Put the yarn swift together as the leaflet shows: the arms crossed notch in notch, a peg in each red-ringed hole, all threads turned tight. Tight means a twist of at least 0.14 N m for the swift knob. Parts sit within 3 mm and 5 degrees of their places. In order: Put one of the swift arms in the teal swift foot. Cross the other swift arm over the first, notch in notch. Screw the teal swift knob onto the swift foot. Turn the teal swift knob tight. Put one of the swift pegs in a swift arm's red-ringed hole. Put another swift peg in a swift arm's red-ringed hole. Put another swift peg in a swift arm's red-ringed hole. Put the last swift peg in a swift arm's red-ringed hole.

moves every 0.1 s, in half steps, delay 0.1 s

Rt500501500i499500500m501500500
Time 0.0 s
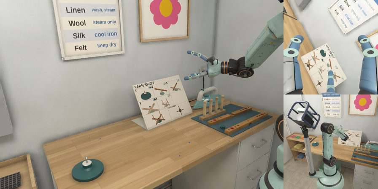C518 R560551506409506542536460584142t500418647i571541647m429541647e626493412

R500502500500496496500t500512500i490494500m510494500
R501506498500488489500
R504512502499480482500t500510499i491495499m509495499
R506514511499472476500t500507499i491495499m509495499
R518520529501468468500t500506500i490495500m510495500
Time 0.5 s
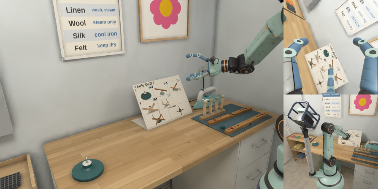C518 R560553506406516532523458588121t500431647i559534647m441534647e625494414

R533530551499466461500t500505500i490494500m510494500
R550540567501468457500t500506500i489494500m511494500
R565550578500472454500t500507500i490494500m510494500
R575554580499478456500t500508500i490494500m510494500
R579554579500482459500t500509500i490494500m510494500
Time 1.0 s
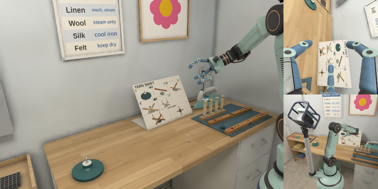C518 R573565521414551505480458588090t500441646i544525647m456525647e625498435

R581554576500486463500t500509500i491494500m509494500
R581552571501490466500t500509500i496497500m504497500
R583552570502492464500t500511500i496498500m504498500
R586552569502494464500t500501500i498499500m502499500
R587552565501498466500t500509498i486492496m515492496
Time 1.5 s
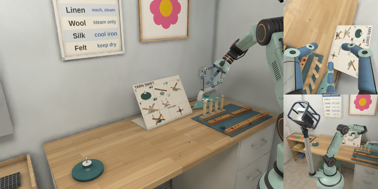C518 R597580540436577496457469585066t500456647i534520647m466520647e629509457

R590552564503498468500t500505500i499500500m501500500
R591550562503498468500
R592550561503500468500t500501501
R594548560503502467500
R594546555503502467500t500501500
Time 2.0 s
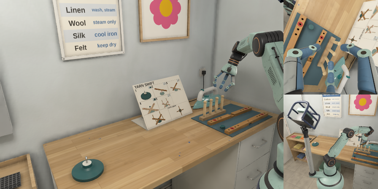C518 R623594557462592496449483584059t500461647i532519647m468519647e635522473

R597546552503504467500
R598546550503504467500
R592542545504504469500
R579534540505504474500
R561524530505504478500
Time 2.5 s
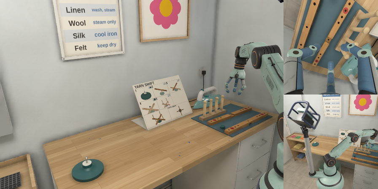C518 R650606571490599498449496586060t500462646i533519647m467519647e642538485

R542518520503504484500
R523512512502502490500
R508506506
hold
hold
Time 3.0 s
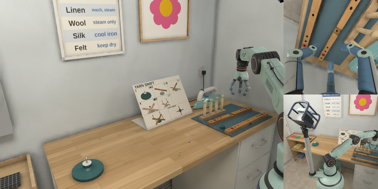C518 R659610575500600500450500587059t500462646i533519647m467519647e644546489

hold
hold
R492518503
R485540509
R483564515500498500500
R483578515
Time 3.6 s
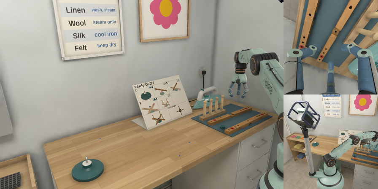C518 R657616576500600500450500587059t500462646i533519647m467519647e643547490

R486584512500498500500
R491578507
R497562503
R500542500
R500520500
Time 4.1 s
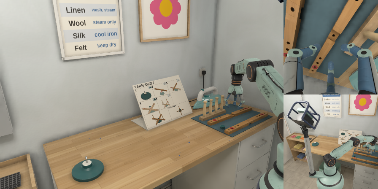C518 R655635578500600500449500586059t500462646i533519647m467519647e642556493

hold
hold
hold
R500516500
R502534501
R502540501
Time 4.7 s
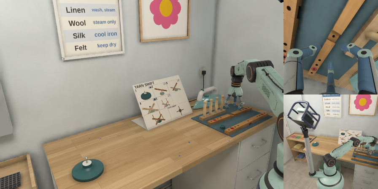C518 R654638578500600500449500586059t500462646i533519647m467519647e642557494

R500536500i500499500m500499500
R500532500t500507499i491494498m509494498
R500526500t500503500i498498500m502498500
R500516500t500510497i488493496m512493496
Rt500499501i502502501m498502501
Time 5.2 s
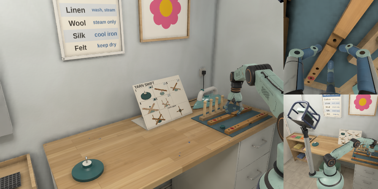C518 R655647578500600500449500586049t500466646i528516646m472516646e642562495

hold
Ri499500502m501499502
Rt500499500i497498500m503498500
Ri496497500m504497500
Ri496497500m504498500
